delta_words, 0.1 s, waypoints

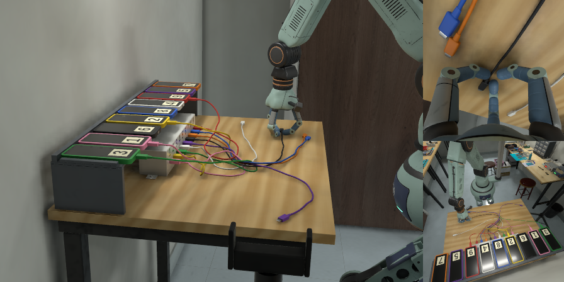R 213 475 1531, 0 100 6, -99 0 10, 14, tips 0 -15 132, 13 8 131, -13 8 132. Base. Camera 474, 0 31 95, 100 -1 0

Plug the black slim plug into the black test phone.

R down 3 tipaway 0 close 7t500504501i497498502m504497500 B501500500
